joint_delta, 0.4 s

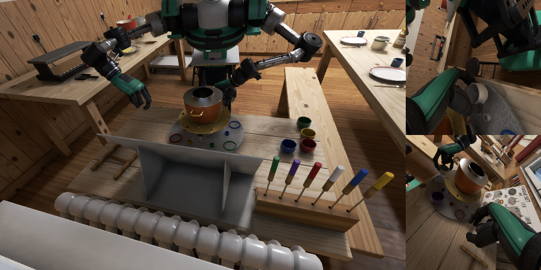R joints 87 55 -68 77 111 -79 -62, 575 -264 887, -1 -1 -100, 17 99 -1, 22, tips 15 28 124, 23 65 126, 6 65 125, -10 41 66, -22 39 59. L joints 64 50 -70 114 100 -66 -96, 391 39 774, 26 -30 -92, 76 65 0, 49, tips 15 -14 125, 24 -78 126, 6 -78 125, -10 -42 57, -22 -41 52. Torso joints 178. Base. Camera 1156 61 1261, -73 -12 -67, -9 99 -7

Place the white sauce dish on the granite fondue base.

R500500500500500500500499t500501500m500500500r500500500l501500501 L504440471480459526535485t501491499i499505500m500503500r500500500l500500500
